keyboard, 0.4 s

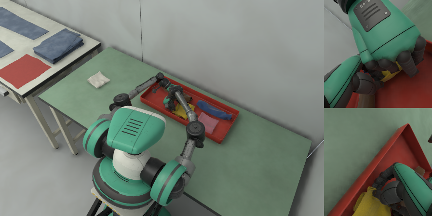R 104 1245 1069, 44 90 -1, -76 38 52, 0, tips 13 36 124, 22 51 125, 7 51 126, -10 43 56, -22 42 51. L 155 1244 1137, 40 91 -11, -75 40 52, 0, tips 15 -38 125, 24 -51 126, 7 -52 126, -10 -43 56, -22 -41 51. Base. Camera 1274, 2 76 65, 100 -3 0

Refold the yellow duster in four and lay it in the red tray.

R> a1 thumb 0 -2 1 index 0 1 1 middle 1 1 1 L> f1 thumb 0 2 1 index 0 -1 1 middle 0 -1 1
